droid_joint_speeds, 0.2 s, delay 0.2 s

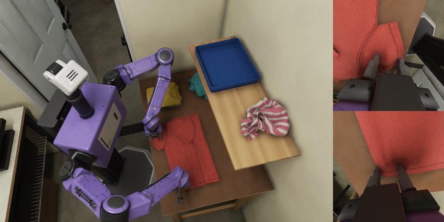R joints 115 27 41 102 -55 -59 -41, 487 -147 15, 0 1 -100, 91 42 1, 46. L joints 102 40 57 139 -82 -78 56, 287 109 15, 0 0 -100, -91 -42 0, 46. Torso joints 736. Base. Camera 576 -401 1223, -19 49 -85, 97 22 -8

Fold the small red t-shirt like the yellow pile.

[-0.01, -0.01, 0.00, -0.01, 0.00, 0.00, -0.01, 0.51, 0.00, 0.00, 0.00, -0.01, 0.01, 0.00, -0.01, 0.51, 0.000, 0.000, 0.000, 0.00]
